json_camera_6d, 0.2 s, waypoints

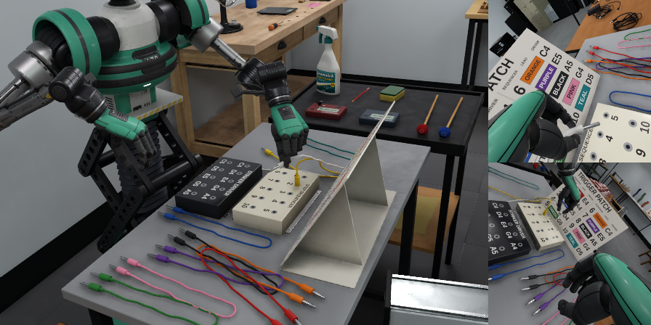R -240 -1 1143, 6 88 47, 100 -8 2, 18, tips 15 30 124, 21 63 125, 4 63 125, -12 64 122, -27 66 109. L 101 -5 1284, 5 90 44, -36 -40 85, 2, tips 15 -35 124, 17 -58 126, 7 -45 62, -10 -43 56, -22 -42 51. Base. Camera 1550, -7 -89 -46
{"right": {"position": [-0.240, -0.001, 1.143], "rotation": [-0.051, -0.463, 0.885, 0.997, -0.080, 0.016], "gripper": 0.018, "thumb": [0.015, 0.030, 0.124], "index": [0.021, 0.063, 0.125], "middle": [0.004, 0.063, 0.125], "ring": [-0.012, 0.064, 0.122], "little": [-0.027, 0.066, 0.109]}, "left": {"position": [0.101, -0.005, 1.284], "rotation": [-0.933, 0.198, -0.299, -0.356, -0.397, 0.846], "gripper": 0.002, "thumb": [0.015, -0.035, 0.124], "index": [0.017, -0.058, 0.126], "middle": [0.007, -0.045, 0.062], "ring": [-0.010, -0.043, 0.056], "little": [-0.022, -0.042, 0.051]}, "base": [0.000, 0.000, 0.000]}

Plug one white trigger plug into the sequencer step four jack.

{"right": {"position": [-0.240, -0.001, 1.143], "rotation": [-0.051, -0.459, 0.887, 0.997, -0.079, 0.016], "gripper": 0.018, "thumb": [0.015, 0.030, 0.124], "index": [0.021, 0.063, 0.125], "middle": [0.004, 0.063, 0.124], "ring": [-0.012, 0.064, 0.122], "little": [-0.027, 0.066, 0.109]}, "left": {"position": [0.097, -0.007, 1.277], "rotation": [-0.875, 0.461, -0.148, -0.352, -0.395, 0.848], "gripper": 0.000, "thumb": [0.017, -0.041, 0.123], "index": [0.017, -0.052, 0.124], "middle": [0.007, -0.045, 0.062], "ring": [-0.011, -0.042, 0.056], "little": [-0.021, -0.041, 0.052]}, "base": [0.000, 0.001, 0.000]}
